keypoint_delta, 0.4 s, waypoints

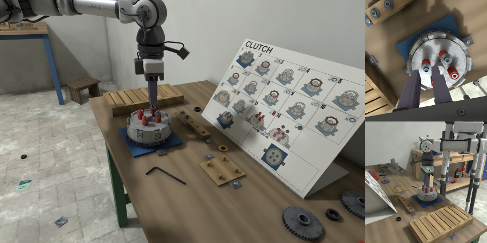R -73 272 586, 1 100 0, 24 0 -97, 19. Base. Camera 392, 3 51 86, 100 -5 0

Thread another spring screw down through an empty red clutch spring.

R501495501476500482524499518
